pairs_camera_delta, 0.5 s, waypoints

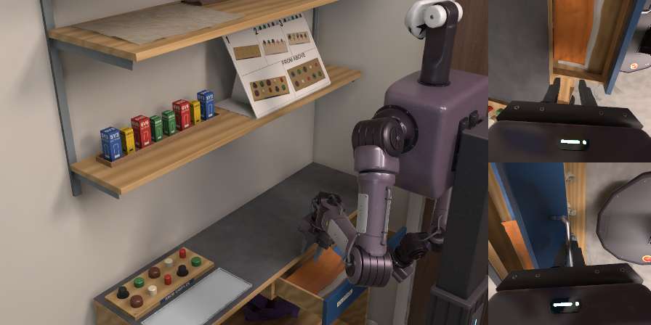R 449 387 1940, -39 61 69, 66 71 -25, 10. L 208 286 1817, -17 80 58, 74 49 -46, 36. Base. Camera 1966, -1 -89 -45

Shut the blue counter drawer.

R: position x=-111 y=-41 z=+84 rotation rx=+0.0 ry=+0.3 rz=+0.6 grip=-10 | L: position x=+0 y=+0 z=+1 | base forward=+0 left=+0 turn_left=+0.0
